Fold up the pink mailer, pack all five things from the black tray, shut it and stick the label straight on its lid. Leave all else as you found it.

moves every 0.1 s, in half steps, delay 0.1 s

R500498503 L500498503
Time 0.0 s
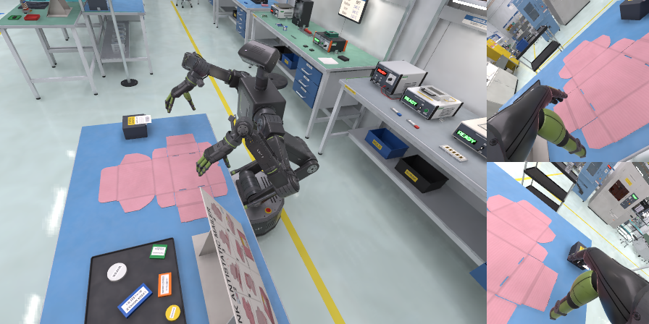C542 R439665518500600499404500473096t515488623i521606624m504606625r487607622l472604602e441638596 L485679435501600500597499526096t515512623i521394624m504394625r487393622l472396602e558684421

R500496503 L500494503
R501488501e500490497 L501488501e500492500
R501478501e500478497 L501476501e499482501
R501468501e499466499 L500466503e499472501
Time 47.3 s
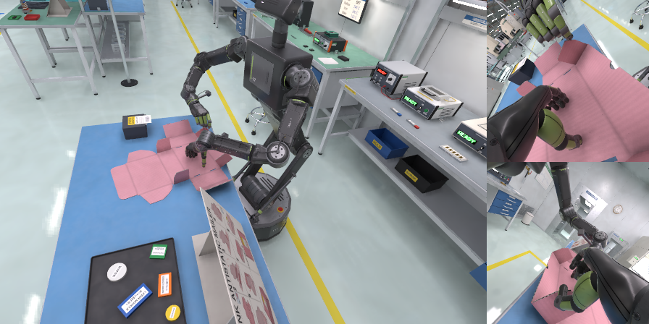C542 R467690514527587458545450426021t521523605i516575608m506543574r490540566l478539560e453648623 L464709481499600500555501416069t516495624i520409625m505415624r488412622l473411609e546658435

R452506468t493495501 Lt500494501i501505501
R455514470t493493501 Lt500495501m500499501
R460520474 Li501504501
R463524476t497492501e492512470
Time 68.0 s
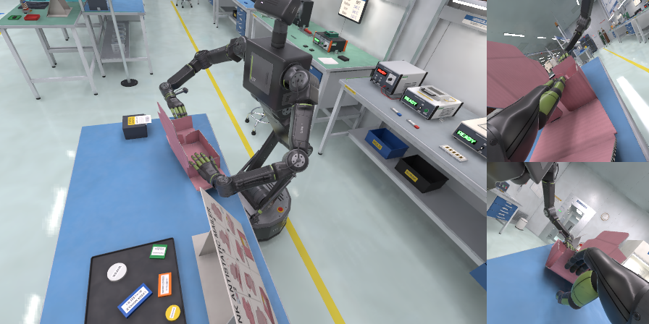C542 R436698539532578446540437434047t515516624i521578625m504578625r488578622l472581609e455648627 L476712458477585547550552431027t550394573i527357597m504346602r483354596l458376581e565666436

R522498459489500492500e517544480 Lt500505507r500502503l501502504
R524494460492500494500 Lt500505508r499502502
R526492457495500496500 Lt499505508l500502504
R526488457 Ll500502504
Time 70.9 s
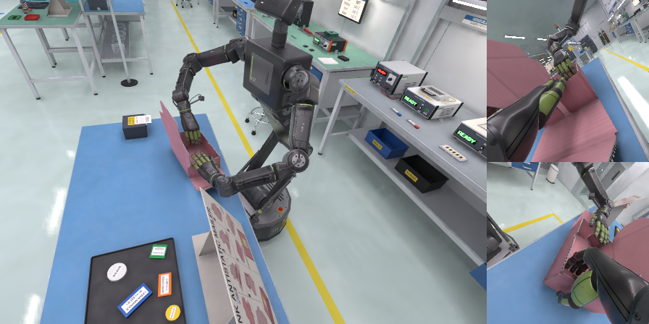C542 R453703511499600500552500415048t515515625i521579625m504578626r488578622l472581609e442643604 L476711458476585547549553431028t550395574i527357597m504346602r482355598l460378586e565666436

R497500500 Ll498504505
Rm500500499 Lt500503505
Lt497503505
Ll499507507
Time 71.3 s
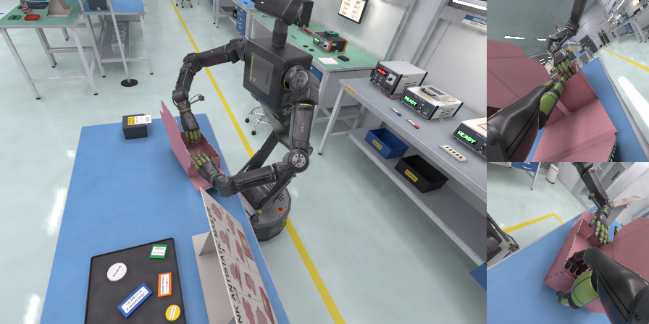C542 R453703512499600500552500415048t515515625i521579625m504579625r488578622l472581609e442643604 L476711458475585547548553430028t550394575i527357597m504346602r482355598l460375583e565666436

Lt501504504l499508508
R497500500503500492500t500505500m500500501r500495500l500494500 Lt504504505
R495500504506496477500 Ll499505505
R494498505508494469500t500505500r500495500l500494500 Lt502504505
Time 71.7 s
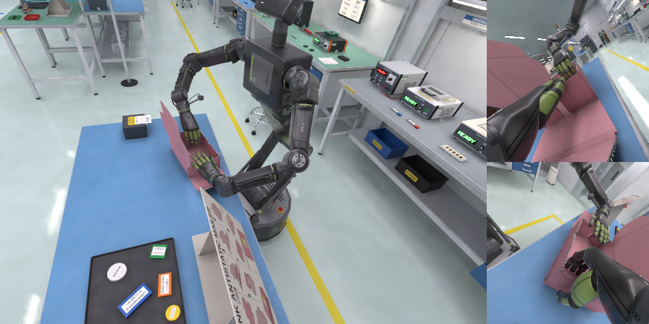C542 R453703512507600502553498415045t515519625i521579625m504579626r488576622l472577609e442643603 L476711458475585547549553431028t552395574i527357597m504346602r482355598l460378586e565666436

R493496507508496464500t500504500r500501500l500494500 Lt501504505
R494496505508496464500t500504500l500495500 Lt502504505
R494498505508496464500t500504500l500494500 Lt500503505
R495498504508496464500t500504500l501500500
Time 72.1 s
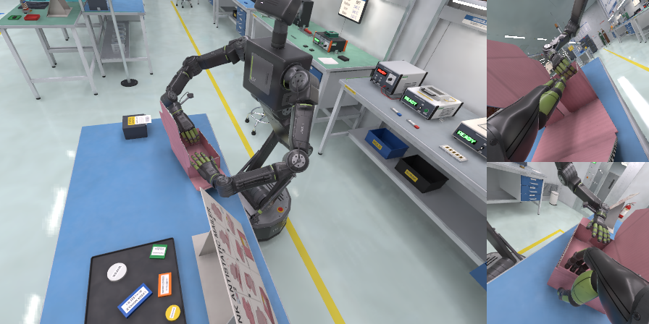C542 R453702514533594508554488417040t515523625i521579625m504579626r487577622l472571609e442646598 L476711458476585547549553431028t552395574i527357597m504346602r482355598l460378586e565666436

R494498505508498464500t500504500l501500500
R494498505507500470500t500504500 Lt499503506
R496500505504500484500t500504500
R498500506t500504500l500499500 Lt500504506
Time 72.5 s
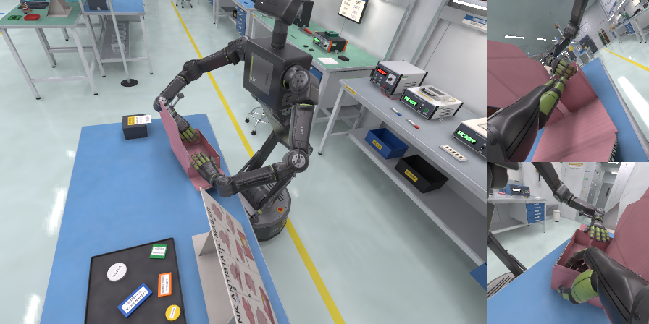C542 R452701515552585513552481417036t516528625i521579625m504579626r488577622l472573609e443649593 L476711458476585547549553431028t551395574i527357597m504346602r482355598l460378586e565666436

R495502506t499504500 Lt501505505
R495506506t499504500l501499500 Lt502505505
R496506505t500503500l501499500
R496506505t500504500 Lt504505506
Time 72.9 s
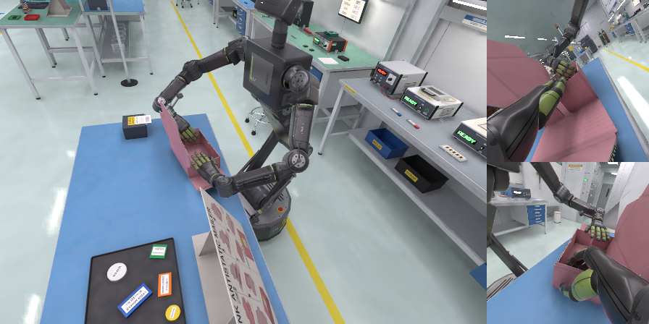C542 R452702516552585513552481417032t515532625i521579625m504579626r488578622l472575609e443649593 L476711458476585547549553431029t551395574i527357597m504346602r482355598l460378586e565666436

R498508503t500504500l500499500 Lt503504506
R498508503t500504500l500499500
R498510503t500504499 Lt500503506l498504505
Rt500504499l500499500 Lt499503505
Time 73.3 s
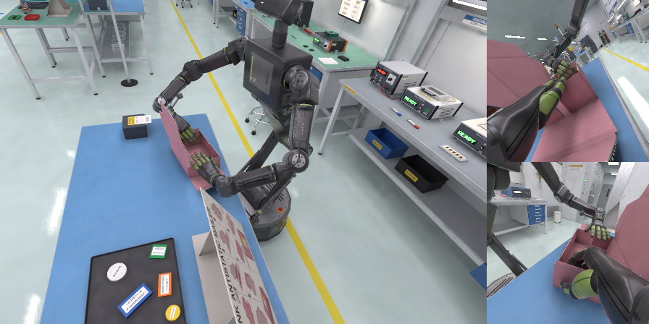C542 R452702516551585512552480417027t515537625i521579625m504579626r488578622l473576609e443649593 L476711458476585547549553431028t552395574i527357597m504346602r482355598l460377585e565666436

Rt500503500r500499500 Ll498505505
R499508502t500498500m500499499l500499500 Lt498503505l499504505
Rt501509496i500494499m500495498r500498499 Lt497502505l499504505
Rt503522490i500486498m500492498r500496499l500498500 Ll499505506
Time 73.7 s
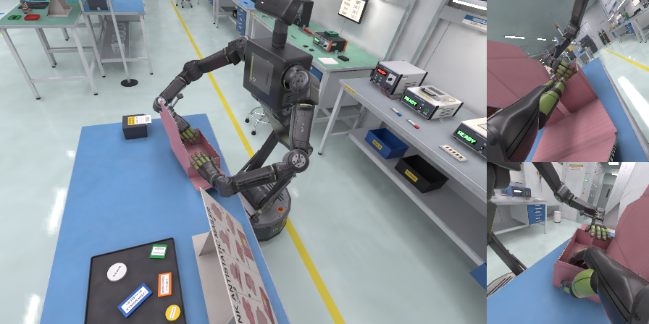C542 R452702516551585512552481417024t515539624i521577625m504578625r488578622l473577609e443649593 L476711458475585547549553431028t550395575i527357597m504346602r482355598l459374582e565666436

Rt504532483i499481496m501489497r500495499l500497500 Ll499506507
Rt504529484i499484497m501490498r500495499l500497500 Lt498502505
Rt503528485r500495500l500497500 Lt499503504l499507507
Rl501497500 Lt501503504l500508508
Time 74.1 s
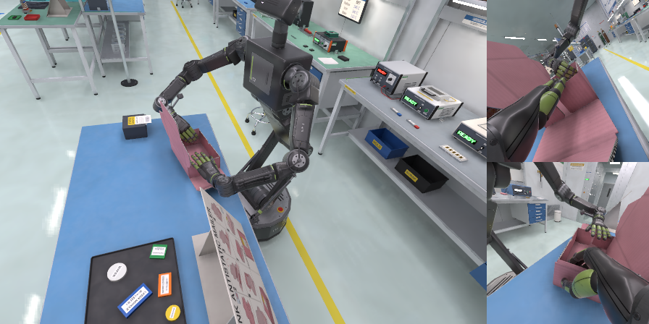C542 R452703517550586513553481417016t516542622i521573625m504574625r488575621l472574609e443649593 L476711458475585547548553430028t550395576i527357597m504346602r482355598l459375583e565666436

Ri500485496r500496500 Lt500503504
Rr500495499 Lt500502503
Rm500493498l501499500 Lt500502503l499508507
Ll499507506
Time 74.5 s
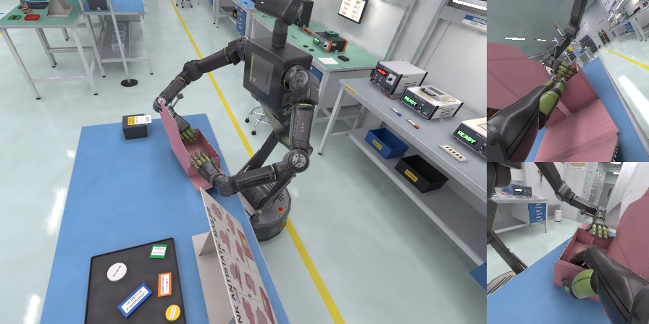C542 R452703516550586513553481417015t516542622i521572625m504574624r487574621l473573609e443649593 L475711458474585546548553430029t550395576i527357597m504346602r482355598l460377585e565666436

Lt500501502l499507507
R499506502 L509532501l499506505
R499512502e500498500 L509510501l499507506
R500516500 L509480501499500487500t501502502l500506505
R499522502 L508444499498502489500l500505503e515468472
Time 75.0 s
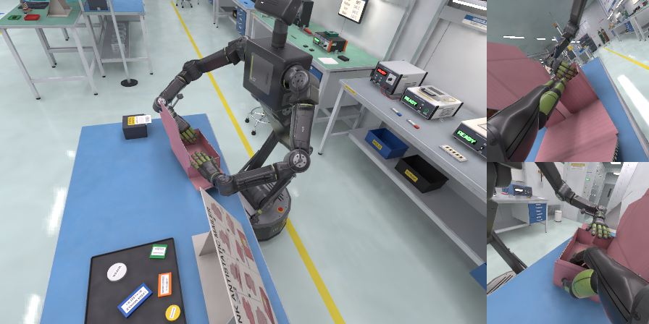C542 R451703516550586513554481418015t516543622i521572624m504573624r487573621l473573609e442649593 L476709458476586546549551430029t550396577i527357597m504346602r482355598l459380589e566665435

R499526502t503528485i499486497l499500500 L510412490493502493500t504500498l501501499
R501528506i499485496m500493498r500497500l500499500 L518400478485504497500t504499497l501497496
R503530507r500497500 L524410473481506499500l501494494
R503534507t501520488i500486496l501498500 L521428474483504500500l500494495
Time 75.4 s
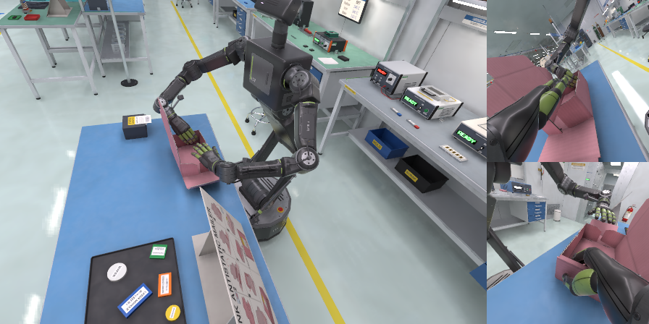C542 R451704516548587510554480418003t519551619i521570624m504569623r487569621l472572609e443649594 L481690453480591537549542423030t555396575i527357597m504346602r482355598l460381588e572654426

R503536507r500497500 L514450481488504499500t501500499
R503538507r500497500 L504476491494502498500
Rr500499500l501500500 L498492496
R504538508r500503501 L496500499
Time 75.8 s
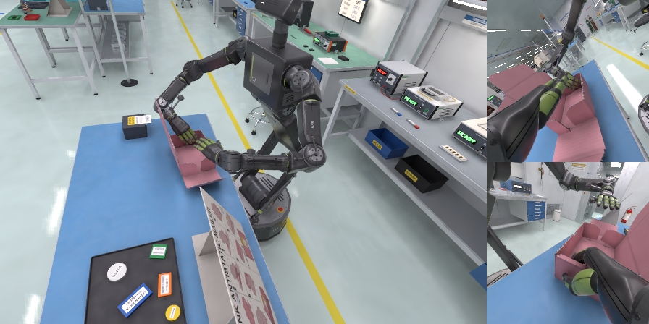C542 R451705515547588509554480418003t520552619i521570624m504568623r487566621l472570609e443649593 L483683451481593531548537420030t556396574i527357597m504346602r482355598l460377585e574650424

Rr500504501l501501500
Rr500502500 Lt499500500
Rr500499500
Rr500497499l501500500
hold
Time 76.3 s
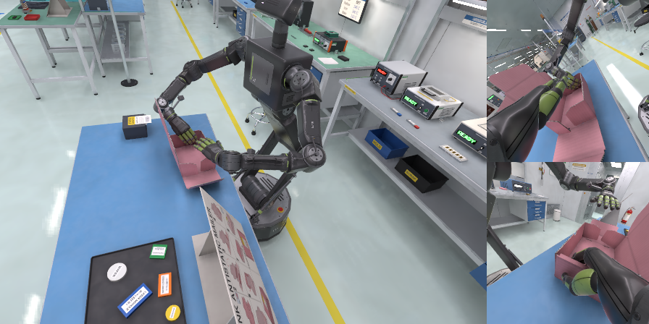C542 R451705515547588509554480418003t520552619i521571624m504568623r487567621l472571609e443649593 L483683451481593532548537420030t555396574i527357597m504346602r482355598l460377585e574650424

Rr501500500 L494502498
L491502499
hold
hold
hold
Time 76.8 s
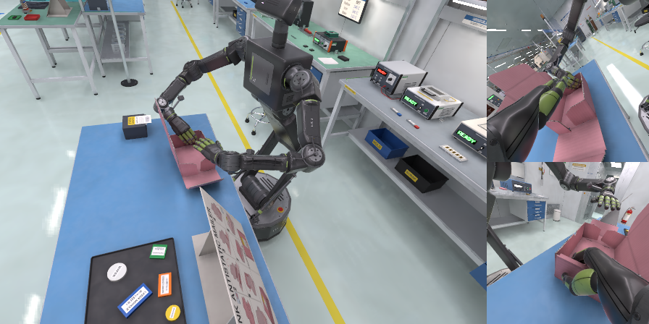C542 R451705515547588509554480418003t521552619i521571624m504568623r488567621l472570609e443649593 L482684451481593532548537420030t555396574i527357597m504346602r482355598l460377585e573651424

Rt498514493i499489498m500498500r499500500
Rt497509496i499492499m500500501r499501500
R504540508t497506497i499493499
R506542509t496504498i500495499m500501500l501501500
R506544509t496503499m500501500
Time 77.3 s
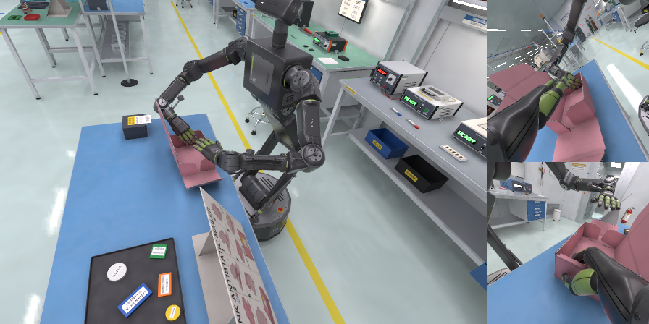C542 R451705515546588509554480418004t520551620i521571625m504569624r488568621l472570609e443650593 L483683451481593532548537420030t555396574i527357597m504346602r482355598l460377585e573651424

R505544511t496502499i500497499
Rt497503499i500498500
Rr500499500l501500500 L496500499
Rt498503499
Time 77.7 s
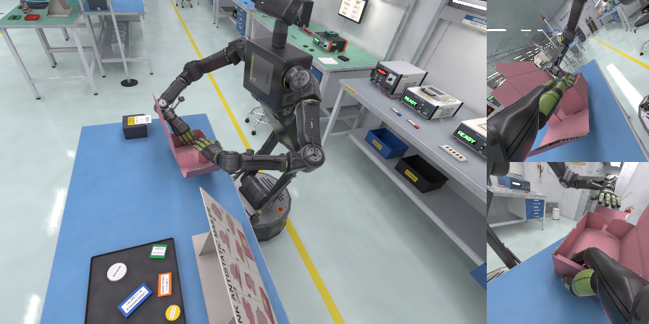C542 R450707516546589508553480418007t518548621i521570624m504570624r487568621l472571609e443650594 L482684451481593532548537420030t555396574i527357597m504346602r482355598l460377585e573651424

hold
hold
R510536507t498501500i500499500m500501501
R510540507t498500500
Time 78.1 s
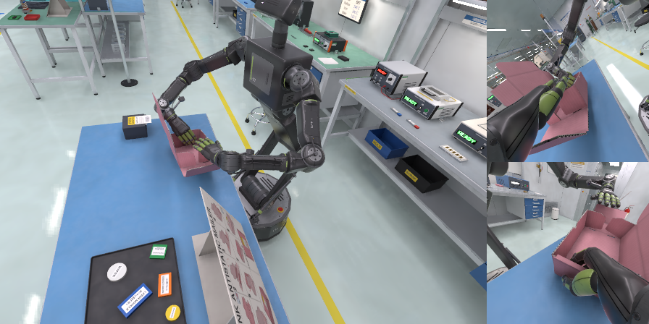C542 R450707516546589508552480417007t517548621i521571625m504570624r488568621l472571609e443650594 L482683450481593532548537420030t555396574i527357597m504346602r482355598l460377585e573651424

R510542507t499499500
R510544507
Rt499499501
Ri499500500r500501500
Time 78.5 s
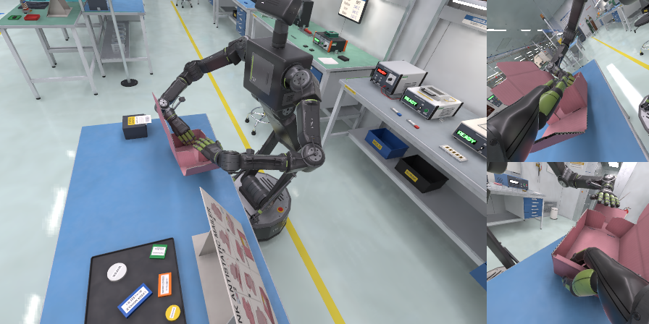C542 R450707515545589506552480417009t516547622i521571625m504571625r488567621l473571609e443650595 L482683451480593532548537420030t555396574i527357597m504346602r482355598l460377585e573651424

hold
hold
Rt500501500i500499500m500499500
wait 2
Ri500498500
R497502498500500500500t500501500
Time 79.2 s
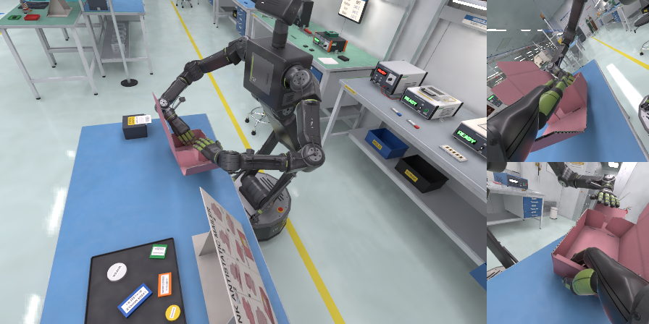C542 R450708515544589506552480417009t515546623i521571625m504570625r488568621l473571609e443650595 L482683451481593532548537420030t555396574i527357597m504346602r482355598l460377585e573651424

hold
Rm500499500
Rt500503499
hold
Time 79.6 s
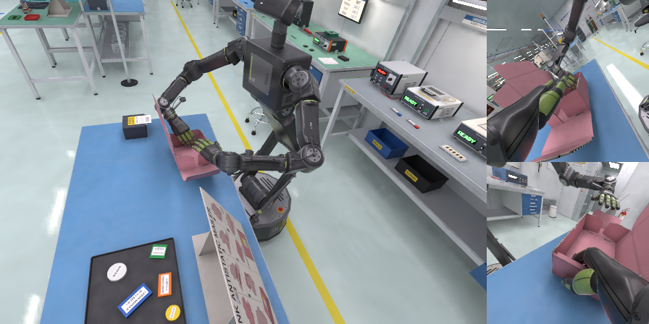C542 R449707514541591504552480417010t516545623i521570625m504570625r488568621l473571609e443650596 L482684450481593532548537421030t555396574i527357597m504346602r482355598l460377585e573651424

hold
R502512504508498489500r500501501
R500524503512498484500
R502534501515498479500t500502500
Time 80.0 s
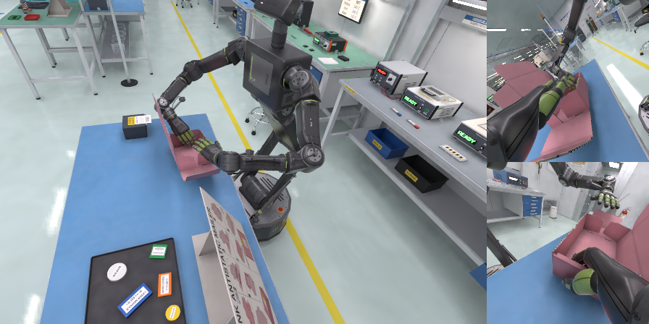C542 R449707514544590506553480417009t515545623i520570625m504570625r488569621l473571609e443650594 L482684450481593532548537420030t555396574i527357597m504346602r482355598l460377585e573650424

R500546503520498475500r500499500
R501552506520498475500
R492504497501500498500
R492504497l499500500
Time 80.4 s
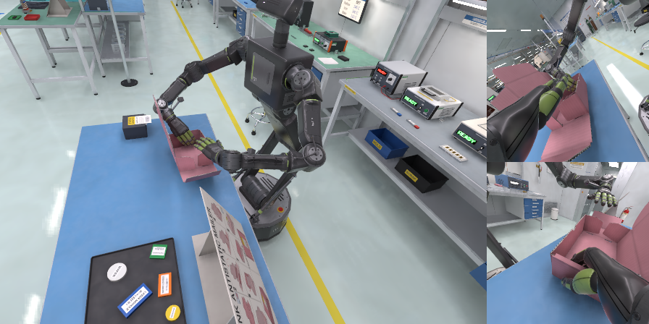C542 R448707514543590506552481417010t515544624i520569625m504570625r488569622l473571609e443650594 L483683451480593532548537420030t555396574i527357597m504346602r482355598l460377585e573651424

Rt500502499
Rr500499500
hold
Ri500498500
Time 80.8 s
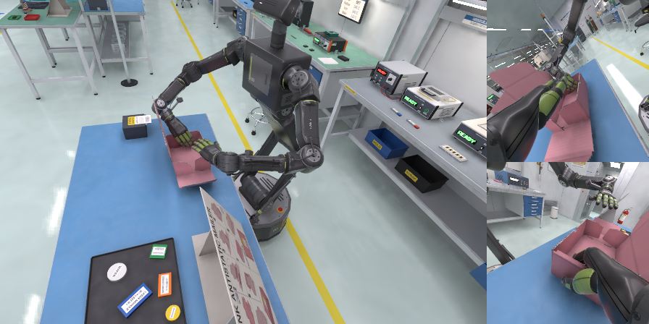C542 R447707512543590506553480418010t515545624i520570625m504569625r488568622l472571609e443650592 L482684450481593532548537421030t555396574i527357597m504346602r482355598l460377585e573651424

R509500511507500487500t502512495i500493499m500497499r500498499l500499500
R517494517511500485500t503524488i500486496m500494498r500497499
R522490524513500482500t504531482i500482494m500491497r500496499l501498500
R524488525513500482500m500494498l501498500
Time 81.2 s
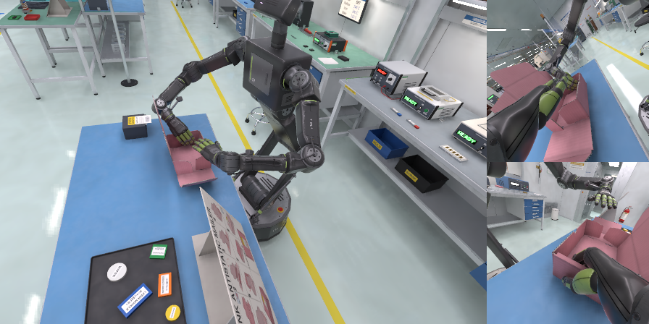C542 R449705514548587510552481417004t515548623i520568625m504566624r488565621l471570609e443650593 L482684450481593532548537421030t555396574i527357597m504346602r482355598l460377585e573651424

R519492521509500484500i500483494r500497500l501498500
Rm500494498l501498500
Rr500497500l501498500
Rr500498500
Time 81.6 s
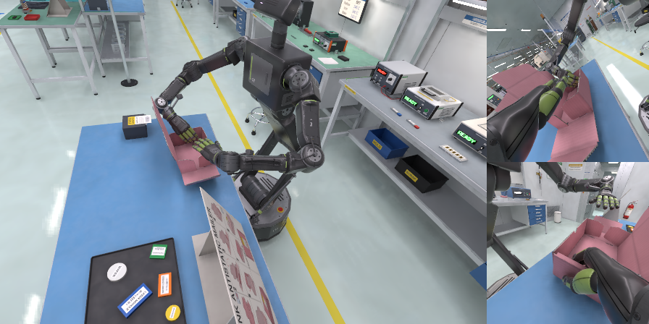C542 R452703517553584514552481417003t516548623i521568625m504566624r488563621l472567609e443650594 L482684450481593532548537420030t555396574i527357597m504346602r482355598l460377585e573650424

Rr500499500l501498500
R504504505504502495500t504528484r500501500
hold
Rl500501500
R504506505r500498499
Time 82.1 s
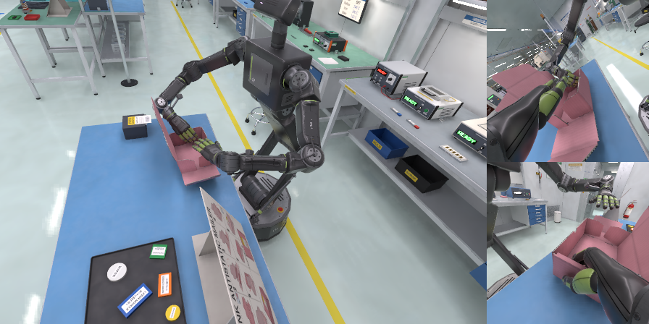C542 R452703517553584514552482416003t516548623i521568625m504566624r488564621l472565609e443650594 L482684450481593532548537420030t555396574i527357597m504346602r482355598l460377585e573650424

R504512505
R504516505
R504520505
R504524505
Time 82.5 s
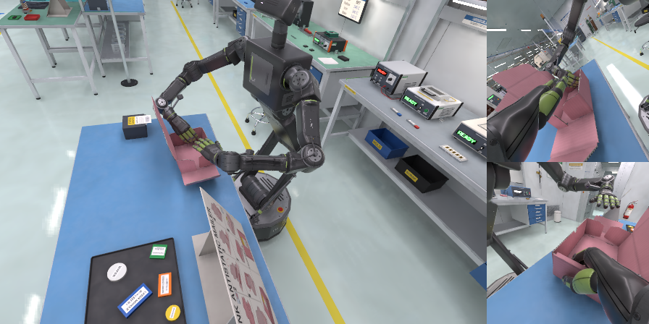C542 R452704517551585513552481417003t516548623i521568625m504566624r488563621l471566609e443650594 L482684450481593532548537420030t555396574i527357597m504346602r482355598l460377585e573651424

R503528507t504529482i499483495r500498500l501500500
R501532508
R501534508
R501534508r500501500
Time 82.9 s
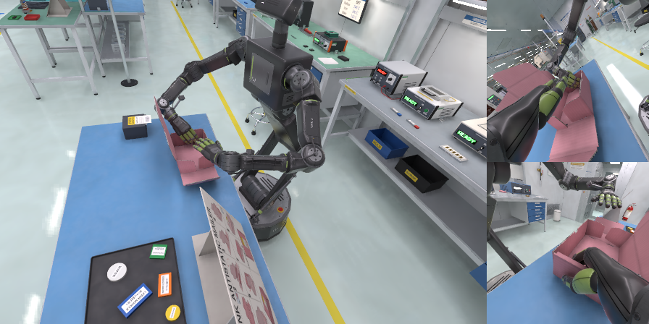C542 R453705516548587511553481417003t517549622i520569625m504566624r488563621l472566609e444651594 L483683450480593532548537420030t555396574i527357597m504346602r482355598l460377585e573651424

R499532509
R497532510
Rt503528483r500498500
hold
